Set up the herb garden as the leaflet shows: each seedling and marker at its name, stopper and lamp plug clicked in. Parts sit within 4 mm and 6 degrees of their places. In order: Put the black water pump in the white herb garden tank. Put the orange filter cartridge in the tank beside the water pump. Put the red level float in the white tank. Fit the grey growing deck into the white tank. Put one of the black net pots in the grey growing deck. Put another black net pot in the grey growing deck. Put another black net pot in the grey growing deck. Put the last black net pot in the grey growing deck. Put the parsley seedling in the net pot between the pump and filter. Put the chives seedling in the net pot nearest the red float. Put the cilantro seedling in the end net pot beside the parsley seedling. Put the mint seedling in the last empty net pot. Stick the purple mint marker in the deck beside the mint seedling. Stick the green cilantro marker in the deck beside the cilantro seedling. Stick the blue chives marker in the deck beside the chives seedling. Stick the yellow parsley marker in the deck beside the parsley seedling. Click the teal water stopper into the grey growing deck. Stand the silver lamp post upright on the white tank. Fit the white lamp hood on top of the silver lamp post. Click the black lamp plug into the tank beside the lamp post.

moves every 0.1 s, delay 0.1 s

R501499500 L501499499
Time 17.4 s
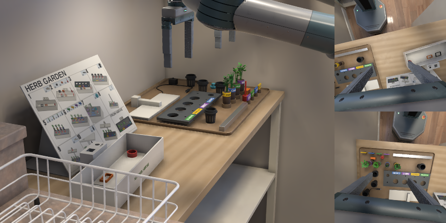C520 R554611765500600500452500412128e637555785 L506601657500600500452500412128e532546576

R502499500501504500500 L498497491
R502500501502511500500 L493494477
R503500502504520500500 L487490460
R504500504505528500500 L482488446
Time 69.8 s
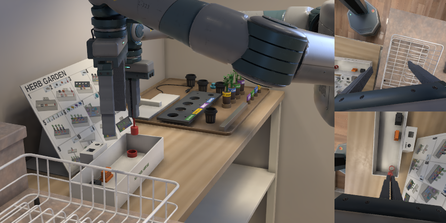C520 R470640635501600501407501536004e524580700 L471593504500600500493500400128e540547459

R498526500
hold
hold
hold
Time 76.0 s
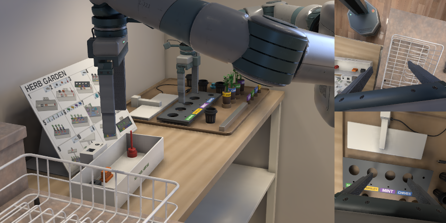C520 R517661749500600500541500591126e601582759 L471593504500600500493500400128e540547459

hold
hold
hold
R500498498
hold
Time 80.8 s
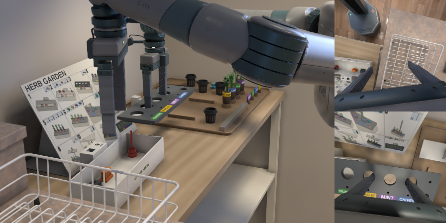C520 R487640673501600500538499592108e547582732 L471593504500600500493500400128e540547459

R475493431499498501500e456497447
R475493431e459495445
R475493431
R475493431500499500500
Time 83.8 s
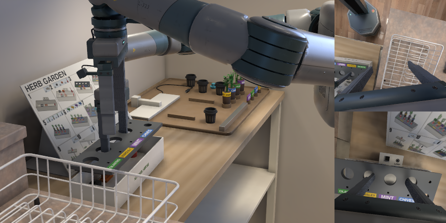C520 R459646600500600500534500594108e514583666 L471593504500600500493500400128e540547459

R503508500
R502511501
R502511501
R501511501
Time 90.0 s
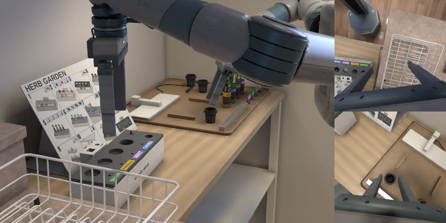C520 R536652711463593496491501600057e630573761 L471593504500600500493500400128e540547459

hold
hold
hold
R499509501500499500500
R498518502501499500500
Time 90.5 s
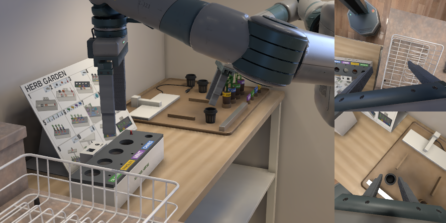C520 R536652710463593496491500600057e629573761 L471593504500600500493500400128e540547459

R498522502
R500519501
R501511500
hold
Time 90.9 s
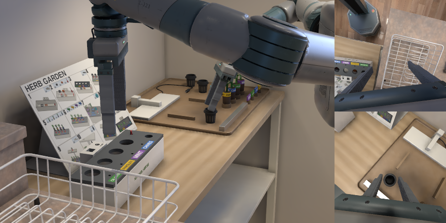C520 R535658711463593497490500599057e627574761 L471593504500600500493500400128e540547459

hold
hold
R501499500500500500482
hold
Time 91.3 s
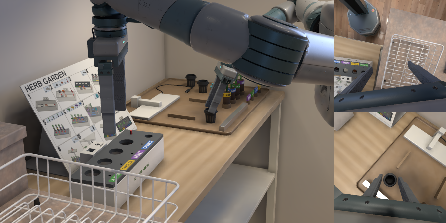C520 R535660711463593497490500600057e627574761 L471593504500600500493500400128e540547459

hold
hold
R501499499500500500496
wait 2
R496487495
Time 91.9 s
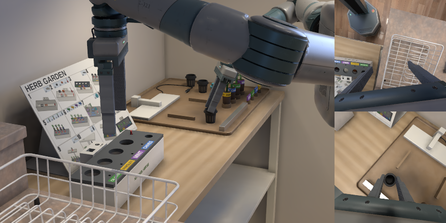C520 R535660711463593497490500600041e627574761 L471593504500600500493500400128e540547459

R489476488
R475470473500499501500
R463473458
R452478447500499500500e415519493
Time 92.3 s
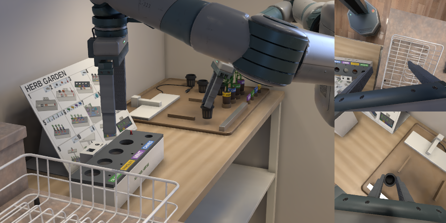C520 R530653706463593496490500599041e623575761 L471593504500600500493500400128e540547459

R446480440500499500500e403516486
R444481438500499500500
R446480436
R448480435500499501500
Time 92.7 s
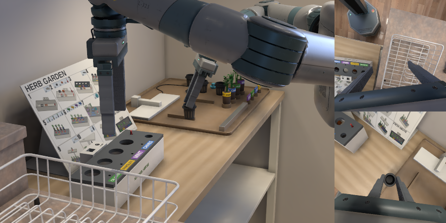C520 R515648690463593496489500599041e594581758 L471593504500600500493500400128e540547459

R449480434500498501500
R450481433
R451481432e420498446
R453481430500499501500e426496443
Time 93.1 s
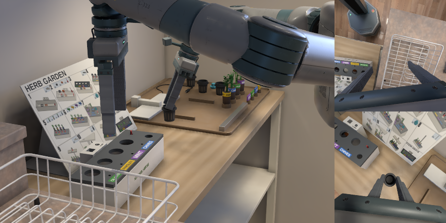C520 R495641665463593495487500599041e564583745 L471593504500600500493500400128e540547459

R455481429500499501500e432492440
R457481429
R458480428500499501500
R460480427500498501500
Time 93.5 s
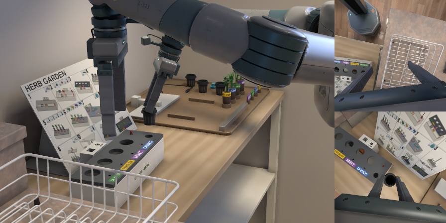C520 R480635642464593495486499599041e541581725 L471593504500600500493500400128e540547459

R462480426
R464481425
R466481425499499501500
R468481424e469486423
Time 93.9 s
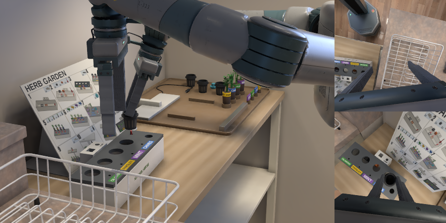C520 R467629617464593495485499599041e524578702 L471593504500600500493500400128e540547459

R469481423499499501500
R471483422499498501500
R472486422
R474495426
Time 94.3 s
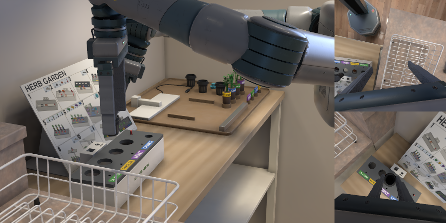C520 R456623591465593494483500599041e515573676 L471593504500600500493500400128e540547459

R476505433500499502500
R481520446500499502500
R486531460
R492538477
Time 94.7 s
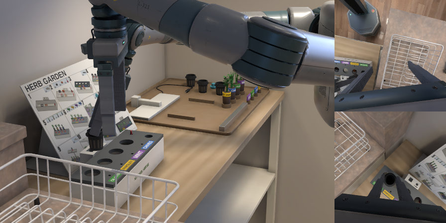C520 R448626569464593494482499598041e513572650 L471593503500600500493500400128e540547459

R496537490
R499526499
hold
hold
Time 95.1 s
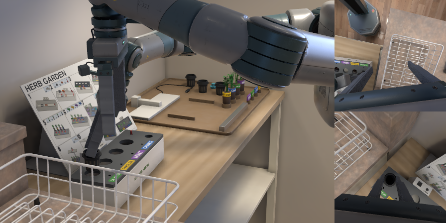C520 R447637565463593494482499598041e513578643 L471593504500600500493500400128e540547459

hold
hold
hold
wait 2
R501499503
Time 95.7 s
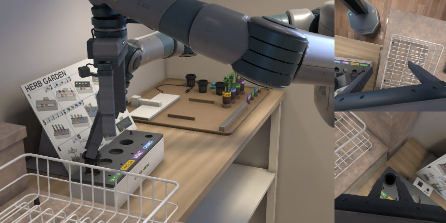C520 R447638565463593494482500598041e513579644 L471593504500600500493500400128e540547459

hold
hold
R502498502
hold
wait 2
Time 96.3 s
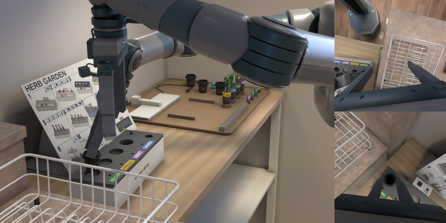C520 R447638565463593494482500598041e513579644 L471593504500600500493500400128e540547459

R500506501500500499500
R499513501
R500522501
R500524501
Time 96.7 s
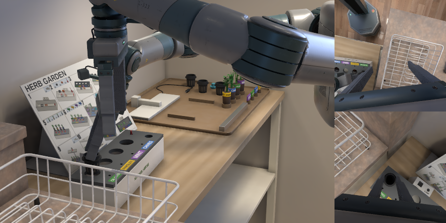C520 R446639565464593494482500598041e513580644 L471593504500600500493500400128e540547459

R502522501
R501517501
R502513501
R501510501
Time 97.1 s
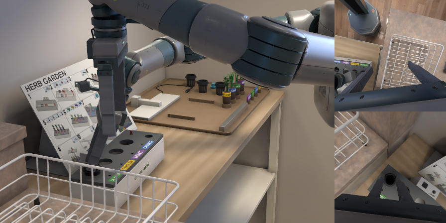C520 R446648565464593494482500598041e514584643 L471593504500600500493500400128e540547459

hold
R501502501
hold
hold
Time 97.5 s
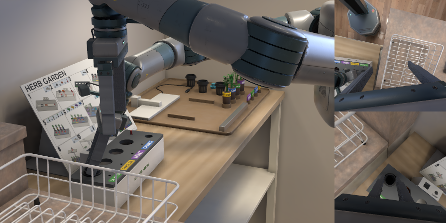C520 R446650565464593494482500598041e514586643 L471593504500600500493500400128e540547459

hold
R502499501499501500513
hold
hold
R501498501500500500500
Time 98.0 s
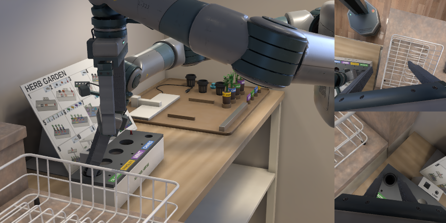C520 R446650565464593493483500598054e514586644 L471593504500600500493500400128e540547459

hold
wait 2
R503486506
R507474513500500500503
R515472531500499499500
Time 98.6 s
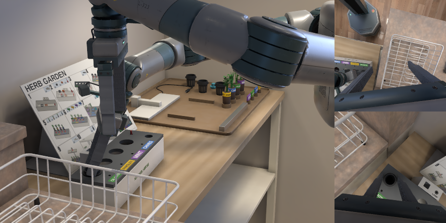C520 R446649566464593494482500598054e514585644 L471593504500600500493500400128e540547459

R524481550500499498500
R532492567501498496500
R536498577501498496500
R538501581501498495500
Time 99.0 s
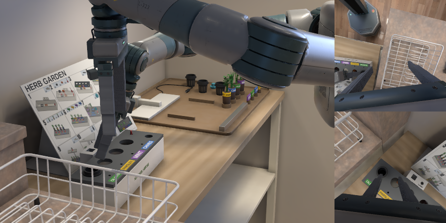C520 R451642576465593493482500598057e513582660 L471593504500600500493500400128e540547459

R539502582501498495500
R540502582501498495500
R540503582502498495500
R540503582502499495500
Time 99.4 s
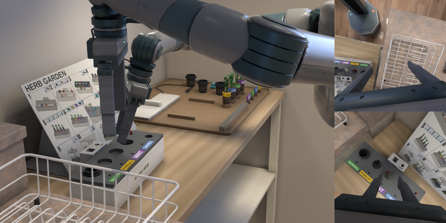C520 R464642605469595493479500598057e519583688 L471593504500600500493500400128e540547459

R540503582502499495500
R540502582501498495500e543497571
R539502582501498495500
R539502582501498495500
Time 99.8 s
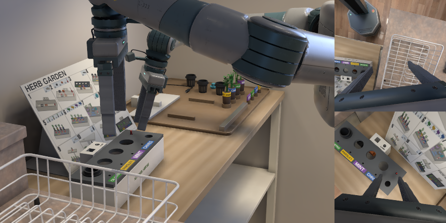C520 R477643631474596494477499597057e531584712 L471593504500600500493500400128e540547459

R539502582501498496500
R540502582501498496500
R540503582502498496500
R540503582502499495500e566494548
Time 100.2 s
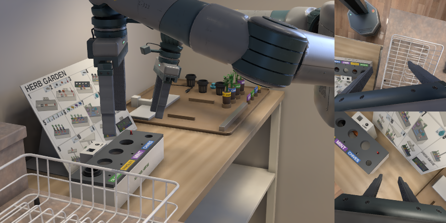C520 R489644658478597494475500597057e550583734 L471593504500600500493500400128e540547459

R539502581502499495500e567491543
R539501581501499495500e568491537
R539502580501498496500e569493532
R539502580501498496500e569494527
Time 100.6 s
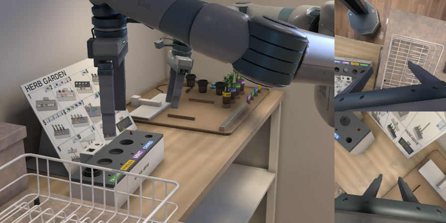C520 R502645685483598496473499596057e573580750 L471593504500600500493500400128e540547459

R539502581502498496500e567493522
R539501581502498496500e564493517
R539501581502498496500e561492513
R539502580501499496500
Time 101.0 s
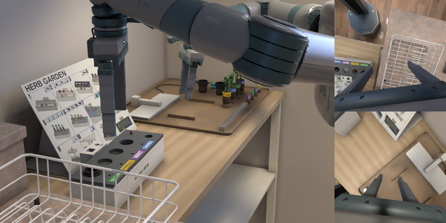C520 R513646709486599496471500596057e596578758 L471593504500600500493500400128e540547459

R539501580501499496500
R539501580501499496500
R539501580502498496500
R539502580502498496500
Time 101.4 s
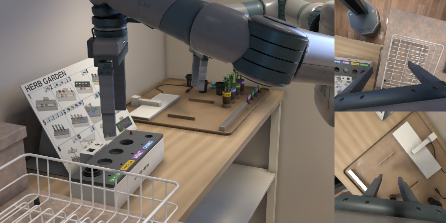C520 R527647739491600497469500595057e616575761 L471593504500600500493500400128e540547459

R539501580502498496500
R539501580502498496500
R539501580
R538502578502498497500e512499500
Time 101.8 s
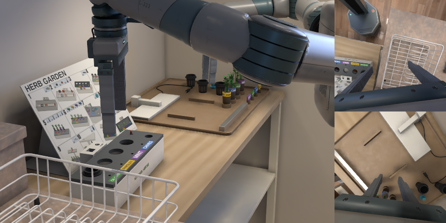C520 R538648762495600497467501594057e627573761 L471593504500600500493500400128e540547459

R537503575502499497500e506501500
R529509560502499497500e499503501
R521515542e496503501
R511514522502499499500
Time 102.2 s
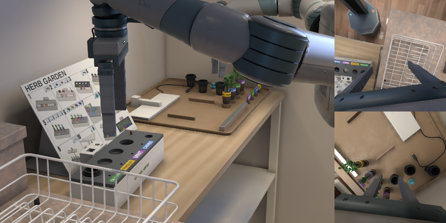C520 R550649788499600498465501594057e631573760 L471593504500600500493500400128e540547459

hold
hold
hold
hold
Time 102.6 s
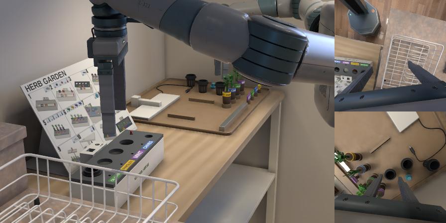C520 R554653796500600499465501593057e630573760 L471593504500600500493500400128e540547459

hold
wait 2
R500498497
R500498496
hold
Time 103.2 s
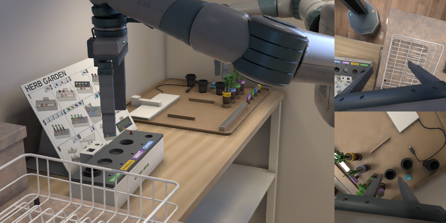C520 R554653796500600500465500594057e630573760 L471593504500600500493500400128e540547459

hold
hold
R500509499
R500518500
